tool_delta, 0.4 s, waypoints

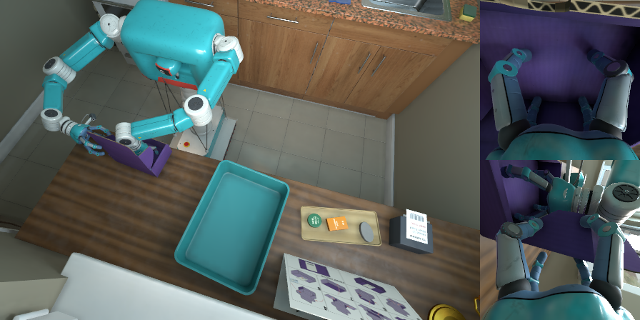R -549 843 454, 89 31 -34, -1 -74 -67, 70, tips 0 -42 123, 47 0 123, 0 42 123, -42 0 123. L -434 975 453, -3 100 0, 88 2 48, 103, tips 0 58 123, 59 0 123, 0 -58 123, -58 0 123. Base. Camera 991, 1 91 41, 100 -1 0

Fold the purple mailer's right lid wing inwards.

R499503511500500502501t500499500i497500500m500500500r500500500 L498500510502503500497t500497501i500500500m500500500r494500500 B500500500
